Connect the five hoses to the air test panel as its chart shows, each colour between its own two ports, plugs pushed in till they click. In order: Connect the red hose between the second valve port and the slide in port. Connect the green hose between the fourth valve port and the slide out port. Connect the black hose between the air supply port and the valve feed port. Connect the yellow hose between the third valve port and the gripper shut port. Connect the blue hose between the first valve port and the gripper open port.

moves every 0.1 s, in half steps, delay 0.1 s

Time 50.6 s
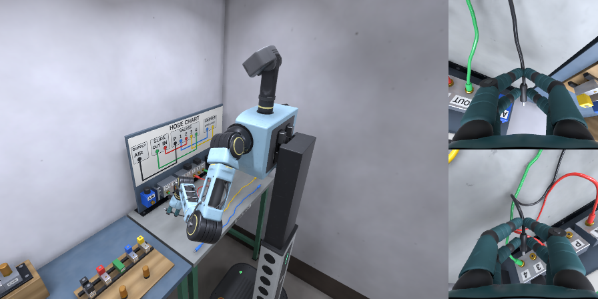C527 R490699526460592500422466447000t519492632i519507632m481512631r481489631e591654515 L442700458468593519480513403000t519507632i519493632m481489630r481512630e490639377

R368504431466422468500 L436506535454566451500
R380510459470436474500 L437508538460558449500
R397514486473452481500 L437508540469548452500
R420512507481470490500 L447504538480532465500
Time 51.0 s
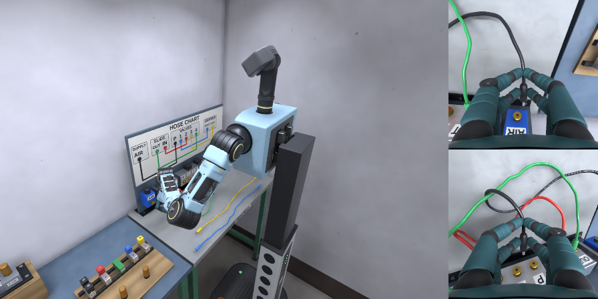C527 R470702516481595474443468425000t519492632i519507632m481512631r481489631e560655524 L432702463496600501450499414000t519506631i519493632m481489630r481512630e471641392

R441506519 L460500533
R463500518 L475496524
R480498511 L487496513
hold
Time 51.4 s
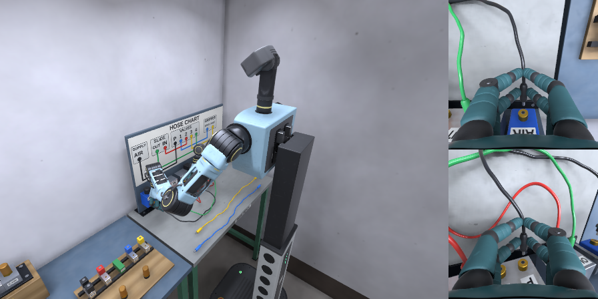C527 R461703517487593466449465422000t519492632i519507632m481512631r481489631e545649527 L426703467508600495441501419000t519506631i519493632m481489630r481512630e463640406

L497498503
R500498502
hold
hold
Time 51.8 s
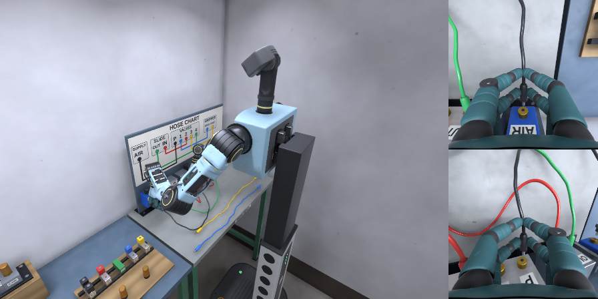C527 R460703518487593466449465422000t519492632i519507632m481512631r481489631e543649528 L425703468508600495441501419000t519506631i519493632m481489630r481512630e463640408

hold
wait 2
L506498499
R504498501
hold
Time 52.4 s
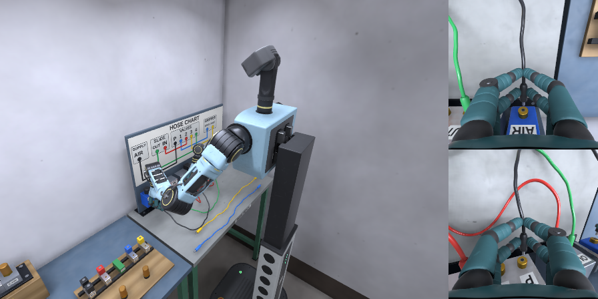C527 R460703518487593466449465422000t519492632i519507632m481512631r481489631e543649528 L425703468508600495441501419000t519506631i519493632m481489630r481512630e463640408

hold
hold
R501498504502502500500 L501498504500498500500
R498498509502504502500 L498496509500496500500
R494498510 L492496512
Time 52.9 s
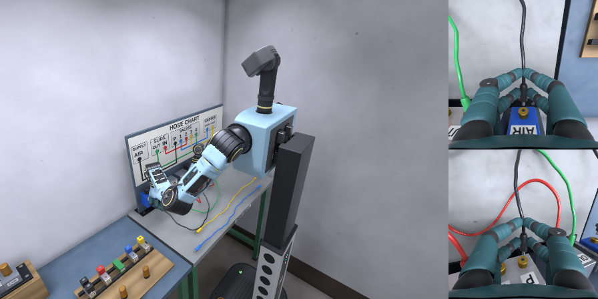C527 R460703518487593467448465422000t519492632i519507632m481512631r481489631e544649528 L425703468508600495441501419000t519506631i519493632m481489630r481512630e463640407

R492500510 L490498512
R492500510 L490498510
R490500510 L490498508
R488498511 L488498509
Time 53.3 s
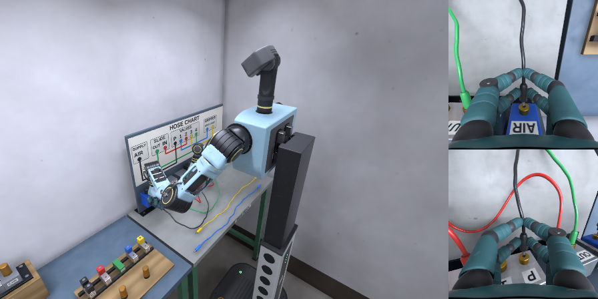C527 R458703520486594468448465422000t519492632i519507632m481512631r481489631e542648528 L423703470508600495442501418000t519506631i519493632m481489630r481512630e462640410

R486498511 L486498511
R484498512 L485498514
R481498516500502500500 L481498516
R480498519 L480498519
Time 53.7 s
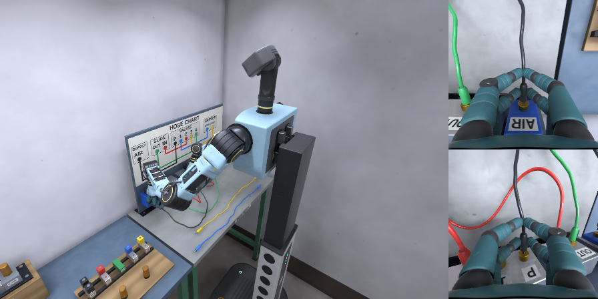C527 R456703521486594468448465422000t519493632i519507632m481512631r481489631e540647529 L421703471508600495442501418000t519506631i519493632m481489630r481512630e461639412

R480498519 L480498519
R481500516 L481498516
R485500514 L485500514
R490500510 L490500510
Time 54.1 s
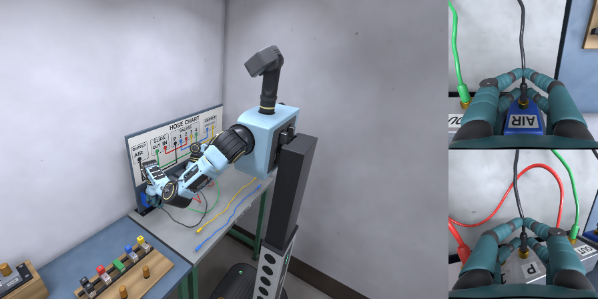C527 R455703522486594467447465422000t519493632i519507632m481512631r481489631e537645530 L420702472509599495442501418000t519506631i519493632m481489630r481512630e460638416

R501500504 L499500504
R508500498 L506498499
R509500496 L509498496
L509498496500500500500
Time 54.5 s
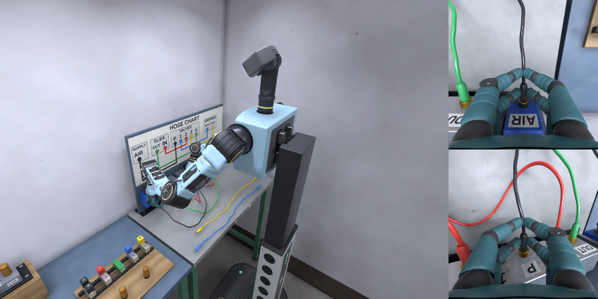C527 R455703522486594468447465423000t519493632i519507632m481512631r481489631e538645530 L420703472508600495442501418000t519506631i519493632m481489630r481512630e460638415

R510498498
hold
hold
hold
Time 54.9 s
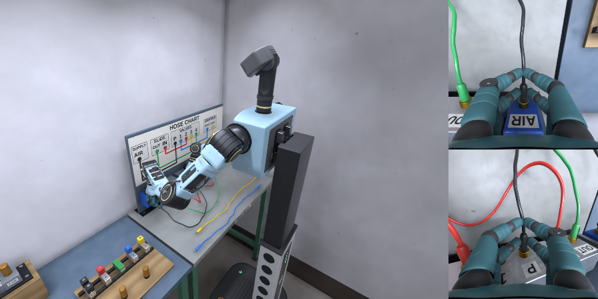C527 R455703522485594468447465423000t519493632i519507632m481512631r481489631e539646530 L420703472508600495442501418000t519506631i519493632m481489630r481512630e460639413

R506498501m500469482 L504498501t500479488i500532479m500528484r500471484
R504498501t500515491i500476485m500477488r500521488 Lt500486491i500522486m500520489r500479489
Rt500500497i500496495m500494496r500504497 L502498502t500502497i500503495m500504497r500495497
R504494501t500489499i500511498m500506499r500492500 L504494501t500513500i500489499m500492501r500506501
R513480505t500487500i500514499m500508500r500490501 L506482499t500514501i500486500m500490501r500508501
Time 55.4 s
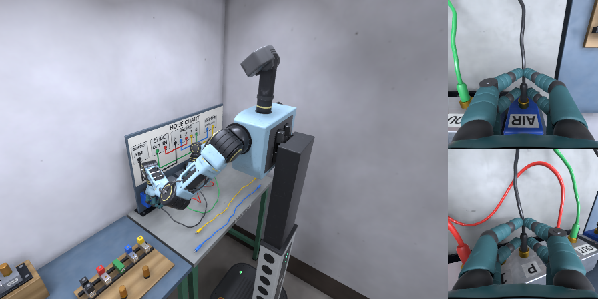C527 R455703522485594468447465422000t519492631i519508632m481513631r481489631e539646530 L420703472508600495442501418000t519507630i519493631m481489630r481513630e460639413

R525464511500502502500t500488501i500514500m500508500r500490501 L510466498500498502500m500490501r500508501
R547456520505508505500t500495501i500507501m500505501r500495501 L525456492506492511500i500493501m500495501r500505501
R572458531514518509500m500502500e585538498 L542454487513484520500t500501500r500502500e531514434
R606468542524534515500t500501500e634548487 L567464477523472532500
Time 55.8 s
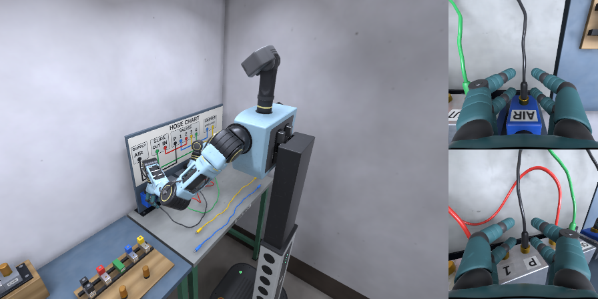C527 R458699524484594469447465423026t519479631i519521631m481520631r481479631e543648530 L421699472507600496443500418024t519520631i519480631m481479631r481520631e461639411

R633478549531548522500i500499500r500501500e675546476 L584476473532462542500m500501500r500499500
R653488553535560527500e701532464 L596488471540452544500
R661494553533568530500e710510450 L598496472546446541500
R661498555526574527500e701486438 L599500474548442532500
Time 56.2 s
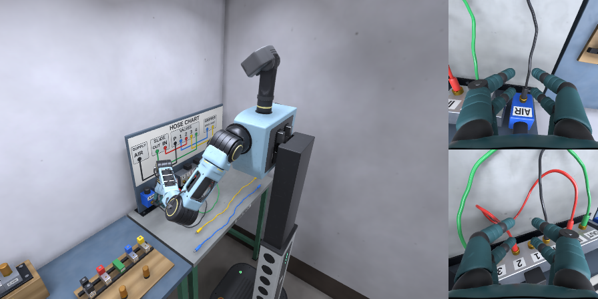C527 R475695532469594488434469432025t519480631i519521631m481521631r481479631e567655528 L431695469486599509459503409025t519520631i519480631m481479631r481520631e471641394

R658500556519576522500e684464425 L597502475548438522500
R656502558510578516500 L597502475545434509500
R656502560502580510500 L597502475542430495500
R657504562494580499500 L596500473535430482500
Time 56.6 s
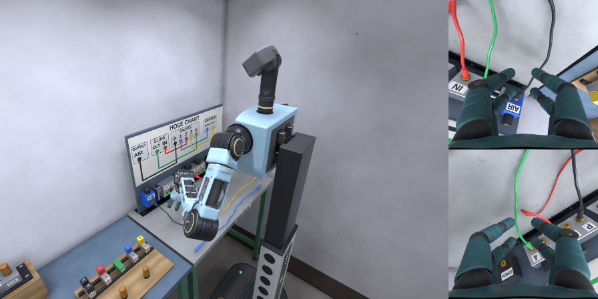C527 R499695541457590513416466459025t519480631i519520631m481521631r481480631e597652517 L446695465466591525488522403025t519520631i519480631m481480631r481520631e489641379

R655504564486580491500 L592500474527430472500
R654508569477578478500 L588502473516430462500
R651510571469576470500e509488467 L582506474506432454500
R649518574462572467500e493504487 L577512477495434450500e576522539
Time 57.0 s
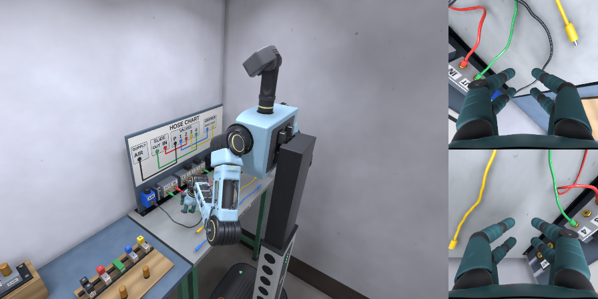C527 R523695551467592523406466500025t519480631i519520631m481521631r481480631e611644507 L461695461468591527528537411025t519520631i519480631m481480631r481520631e507641376

R645526575458568468500 L573522480488438447500
R632540571462558476500 L568538483485442452500
R617552567468550484500m500499500 L560554485487446460500
R594556555479538490500 L550560487490456472500
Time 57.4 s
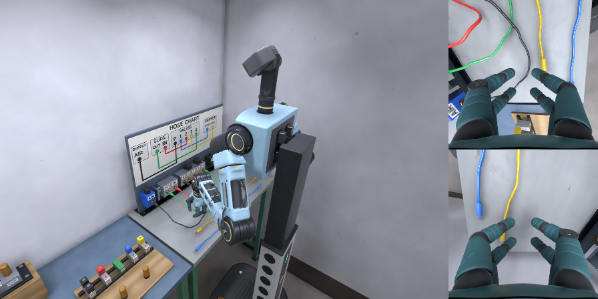C527 R543698561487598513408483535024t519480631i519520631m481521631r481480631e610644506 L471697457483597518561525425025t519520631i519480631m481480631r481520631e518644382

R575554543487528495500 L539558489494466483500
R547536527 L523540493498478490500
R525520513498510498500 L511524495
L503510497
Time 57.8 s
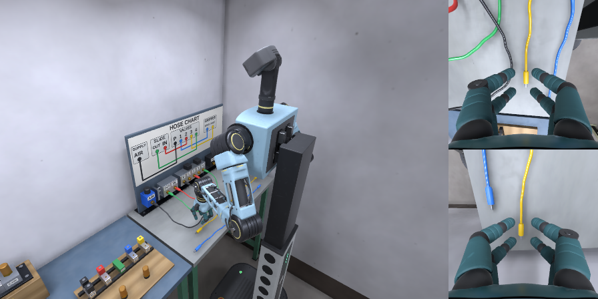C527 R559707570494600502417493555024t519480631i519520631m481520631r481480631e609645509 L480707455495599510581510442025t519520631i519480631m481480631r481520631e524645386

hold
hold
R500500500 L500500500
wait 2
R498500500 L498500500
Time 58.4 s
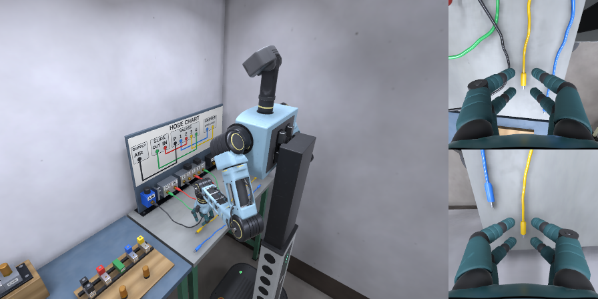C527 R560708571494600502418494557024t519480631i519520631m481520631r481480631e609645509 L480708455495599510582509444025t519520631i519480631m481480631r481520631e525645387

R496500499 L496500501
hold
hold
hold
hold
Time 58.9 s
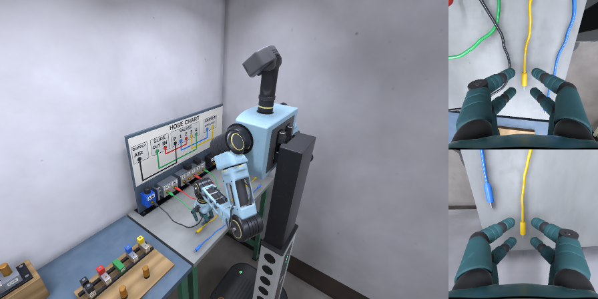C527 R560709571494600502418494557024t519480631i519520631m481520631r481480631e609646509 L480708455495599510582509444025t519520631i519480631m481480631r481520631e524645387

R498522502498500498500 L498522500495500497500
R497544505493500495500 L494544501492502492500
R495560505490500494500 L495562503490502490500
R495564503490500494500 L495566503489502488500
R496558501 L497560503
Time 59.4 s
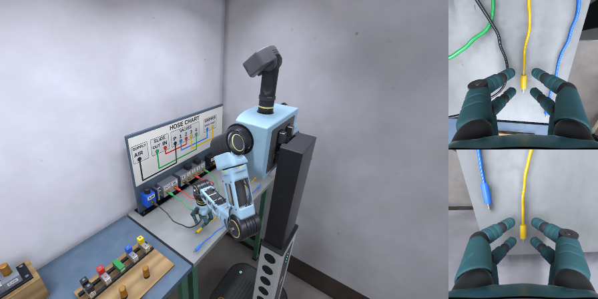C527 R560714571496600500418497557024t519480631i519520631m481520631r481480631e607647511 L479714455499600507582505443025t519520631i519480631m481480631r481520631e522647390

R498546498 L498548500
R500528498 L500530500
hold
hold
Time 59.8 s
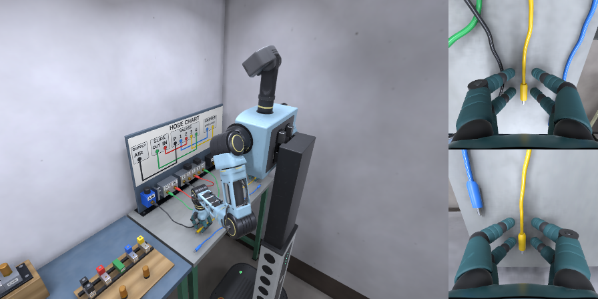C527 R559722572498600497418500557024t519480631i519520631m481520631r481480631e604648514 L479722456502600503582500443025t519520631i519480631m481480631r481520631e520650393

hold
Lr500501500
Rr500499500
Rt500505500i500495500m500496500r500505500 Lt500494500i500505500m500505500r500495500
R500502498 Lr500496500
Rt500505500i500495500m500496500 L500504498t500494500i500505500m500505500r500495500
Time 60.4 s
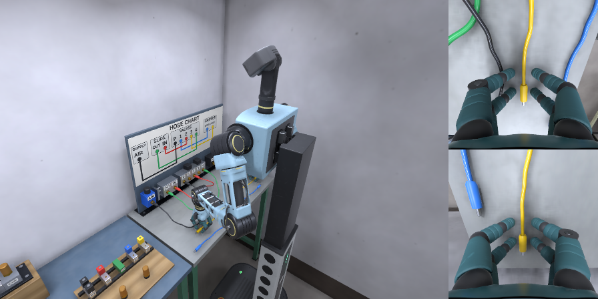C527 R559722571498600497418500557024t519480631i519520631m481520631r481480631e604648514 L479722456502600503582500443024t519520631i519480631m481480631r481520631e520650393

R498504500t500505500i500495500m500496500r500505500 Lt500494500i500505500m500505500r500495500
R498504500t500505500i500495500m500496500r500505500 Lt500494500i500505500m500505500
Rt500505500i500495500m500496500 Lt500494500i500505500m500505500r500495500
Rt500505500i500495500m500496500r500505500 Lt500494500i500505500m500505500r500495500
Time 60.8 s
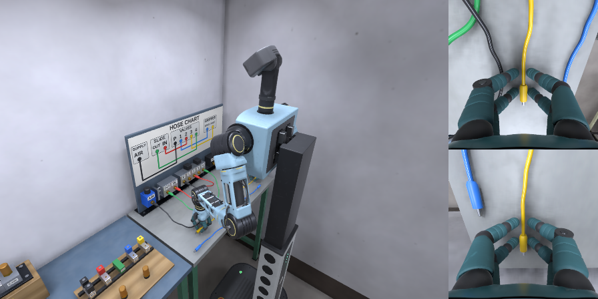C527 R559722571498600497418500557010t519487631i519513631m481514631r481485631e604648514 L479722456502600504582501443008t519511631i519487631m481486631r481515631e520650393

R498504500498500502500t500505500i500495500m500501500r500501500 Lt500494500i500505500m500501500r500500501
Rt500505500i500495500r500500499 Lt500494500i500505500r500501500
Rt500506500i500494500 Lt500493499i500506499m500500499
Rt500507499i500493499 Lt500497499i500508499
